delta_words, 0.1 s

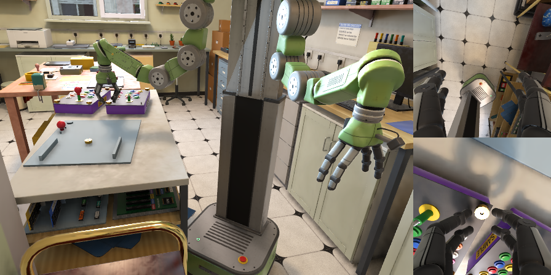R -485 421 1370, -7 99 12, -87 0 -50, 34, tips 18 -25 147, 18 25 147, -18 25 146, -18 -25 146. L 365 355 588, 0 100 0, -93 0 -37, 126, tips 18 74 147, 18 -74 147, -18 -74 147, -18 74 147. Base. Camera 494, 1 41 91, 100 -3 0

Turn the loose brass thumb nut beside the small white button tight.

R left 6 near 6 ccw 29i500500500m500499500r500500500 L right 0 tipaway 0 B500500500
